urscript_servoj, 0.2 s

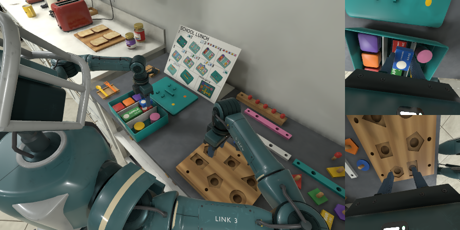R joints 105 70 -98 120 -82 93 155, 381 -297 130, 0 1 -100, -96 27 0, 49. L joints 94 30 -94 92 94 -88 -141, 487 112 90, 0 -1 -100, -39 -92 1, 41. Torso joints 376. Base. Camera -7 -372 730, 56 37 -74, 52 -85 -3
servoj([1.8297, 1.2233, -1.7045, 2.0877, -1.4330, 1.6144, 2.7109]) # right
rq_move(141) # right
servoj([1.6369, 0.5258, -1.6382, 1.6055, 1.6327, -1.5319, -2.4631]) # left
rq_move(161) # left
set_torso([0.376])
set_base([0.000, 0.000, 0.0000])

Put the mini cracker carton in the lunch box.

servoj([1.8279, 1.2242, -1.7059, 2.0886, -1.4340, 1.6133, 2.7104]) # right
servoj([1.6327, 0.5342, -1.6433, 1.5732, 1.6211, -1.5356, -2.4512]) # left
rq_move(172) # left
set_base([0.000, 0.000, -0.0001])
